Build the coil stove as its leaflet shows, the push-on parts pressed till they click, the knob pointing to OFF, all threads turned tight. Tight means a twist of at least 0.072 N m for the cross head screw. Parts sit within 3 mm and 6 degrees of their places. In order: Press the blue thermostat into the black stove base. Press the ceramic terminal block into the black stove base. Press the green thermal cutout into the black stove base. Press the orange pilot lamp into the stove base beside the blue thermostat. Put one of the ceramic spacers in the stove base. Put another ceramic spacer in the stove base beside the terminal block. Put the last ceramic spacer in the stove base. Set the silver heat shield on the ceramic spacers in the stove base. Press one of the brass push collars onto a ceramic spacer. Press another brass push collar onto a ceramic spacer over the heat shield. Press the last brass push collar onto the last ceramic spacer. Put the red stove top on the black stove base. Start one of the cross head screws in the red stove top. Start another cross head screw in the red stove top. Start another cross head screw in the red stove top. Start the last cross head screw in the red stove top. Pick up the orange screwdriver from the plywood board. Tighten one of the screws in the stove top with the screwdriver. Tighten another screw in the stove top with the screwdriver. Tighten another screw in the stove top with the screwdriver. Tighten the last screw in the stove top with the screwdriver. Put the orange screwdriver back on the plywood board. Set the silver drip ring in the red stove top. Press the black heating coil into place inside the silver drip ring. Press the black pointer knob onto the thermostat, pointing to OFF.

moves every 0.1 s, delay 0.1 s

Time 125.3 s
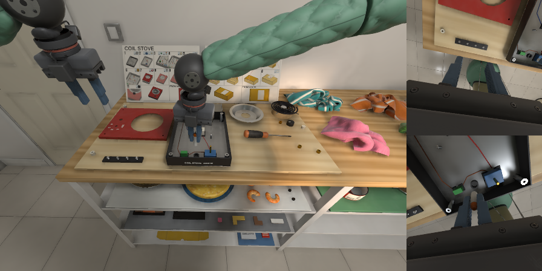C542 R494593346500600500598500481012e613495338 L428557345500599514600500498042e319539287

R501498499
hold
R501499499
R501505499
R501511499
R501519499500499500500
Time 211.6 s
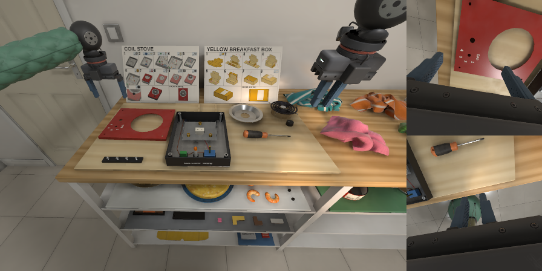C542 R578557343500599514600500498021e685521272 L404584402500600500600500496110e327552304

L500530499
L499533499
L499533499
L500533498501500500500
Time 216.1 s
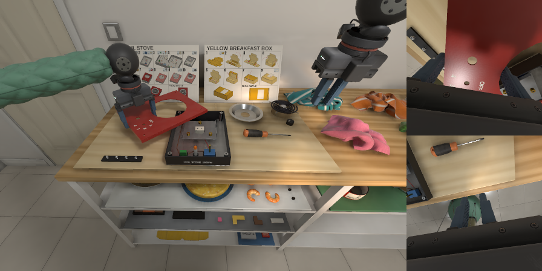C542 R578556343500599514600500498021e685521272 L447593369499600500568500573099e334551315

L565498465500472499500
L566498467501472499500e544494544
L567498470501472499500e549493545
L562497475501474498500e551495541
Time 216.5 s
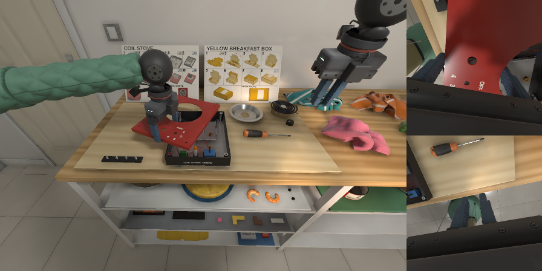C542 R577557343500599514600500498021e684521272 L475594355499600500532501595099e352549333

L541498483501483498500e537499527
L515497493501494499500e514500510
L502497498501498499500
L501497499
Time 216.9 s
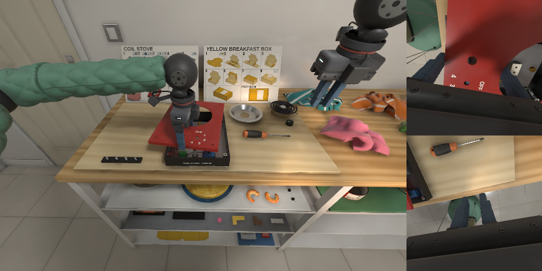C542 R577557343500599514600500498021e684521272 L486593351500600499516501599099e361548340

L502498498502499500500
L504498498502498500500
L509497496502500500500e509479504
L512498494501502500500e512451502
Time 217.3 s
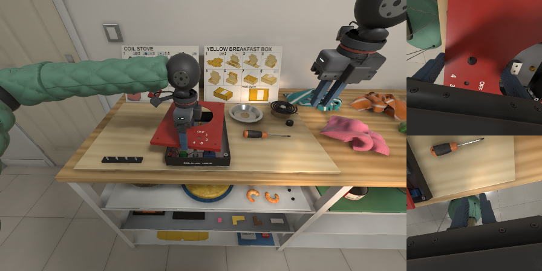C542 R577557343500599514600500498021e684521271 L489594350500600499514501599099e364545342

L511497493e513431497
L506498495501499499500e514427491
L500497499502497499500e513427485
L494496504503495499500e515427480
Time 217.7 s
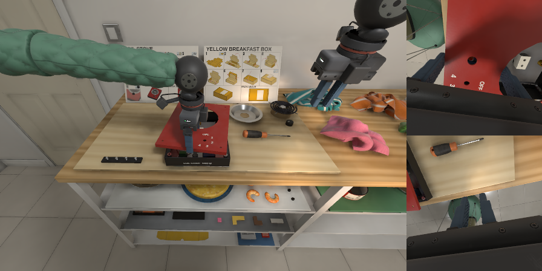C542 R577557343500599514600500498021e684521272 L492595348500600498514502599099e368515338

L493495505503495499500e514439481
L497495502e513462489
R499499499 L501496499502498500500e513478496
L503497498502498500500e512486499
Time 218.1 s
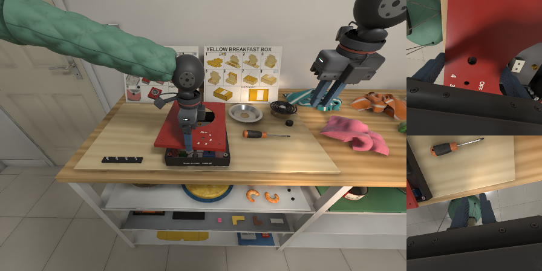C542 R577557343500599514600500498021e684521272 L491594350500600499509501600099e373497333

L503497499502498500500e512488500
L502497498e511488499
L502497498502498500500e513487499
L503498497e515485499
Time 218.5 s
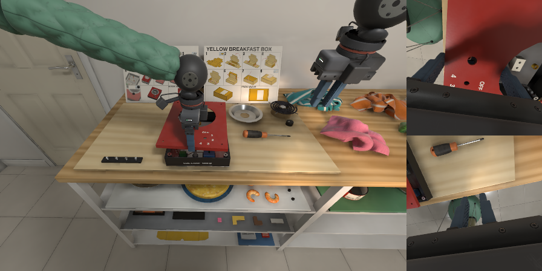C542 R577557343500599514600500498021e684521272 L492594349500600500506500600099e377490331

L504498497e517482498
L503497498501499500500e518480496
L503497498501498500500e518480496
L502497499502498500500e518480495
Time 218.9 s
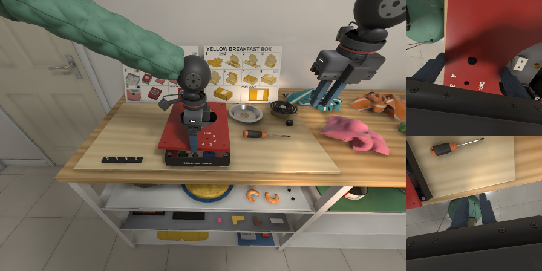C542 R577557343500599514600500498021e684521272 L494594349500600499504501600099e383482329

L502498498502498500500e519481495
L502502499e520484497
L503506499e522486500
L502505499502499500500e516492502
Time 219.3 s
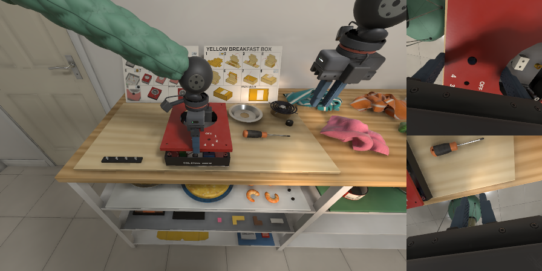C542 R577557343500599514600500498021e684521272 L495596348500600500502500600099e390474327

L500500499e508498502
Le503501502
L498497499501500499500e503502502
Le503502503
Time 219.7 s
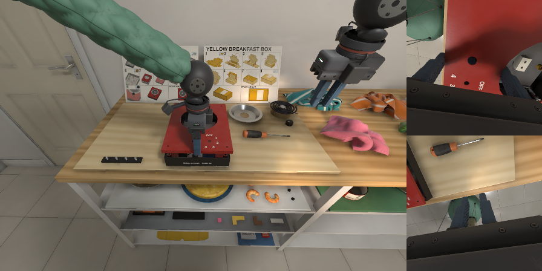C542 R577557343500599514600500498021e684521272 L496597348500600500501500600099e391473326

hold
hold
hold
hold
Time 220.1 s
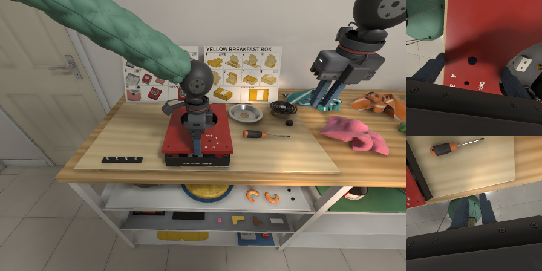C542 R577558343500599514600500498021e684521272 L496597348500600500501500600099e391473327

L498498499
hold
hold
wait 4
L499502499e511499502
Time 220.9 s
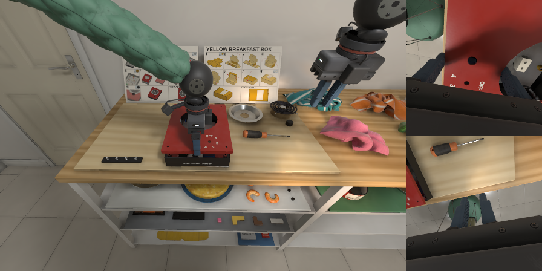C542 R577557343500599514600500498021e684521272 L495597348500600500501500600099e391474327

L499508499e517495502
L499510499e519496503
L499509499e517496504
L499507499502500500500e515497504
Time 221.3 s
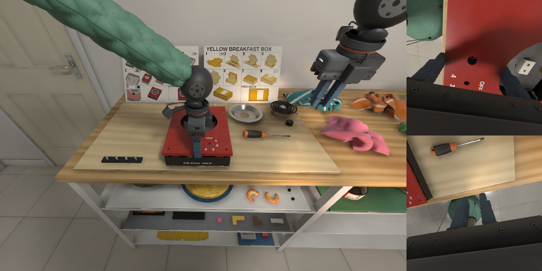C542 R577557343500599514600500498021e684521272 L495601348500600500501500600099e396471327

L499505499e514498503
L499502499e510501503
Le506502503
Le504502504
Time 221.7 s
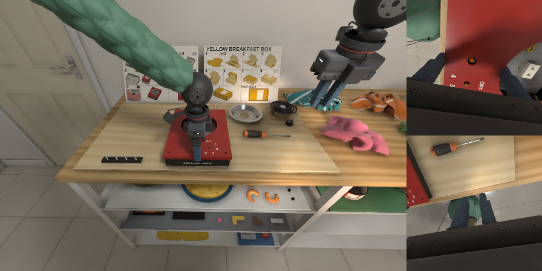C542 R577557343500599514600500498021e684521272 L495604348500600500501500600099e399470327

Le504502503
hold
hold
L499501500e508501503
L499504499e511500504
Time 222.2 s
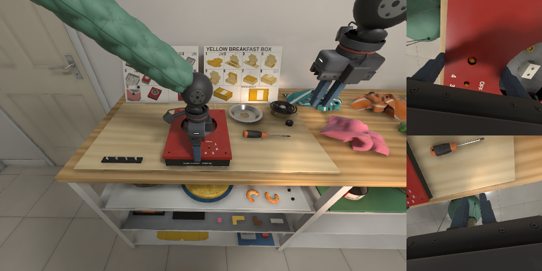C542 R577557343500599514600500498021e684521272 L496604348500600500501500600099e399469327

L499503499e510501504
Le506502503
hold
hold
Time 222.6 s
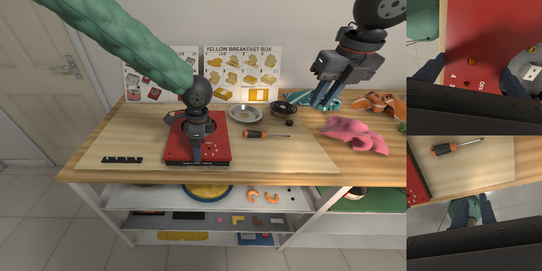C542 R577557343500599514600500498021e684521272 L495605348500600500501500600099e400469327

L499500500500500500510
L499500499500500500508
L499499499e506501503
hold
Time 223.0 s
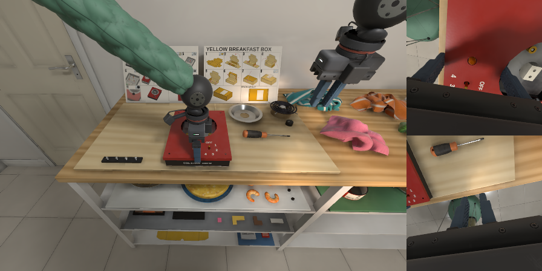C542 R577557343500599514600500498021e684521272 L495606348500600500501500600107e401469327

hold
hold
hold
L499491499
L497482499500500500492
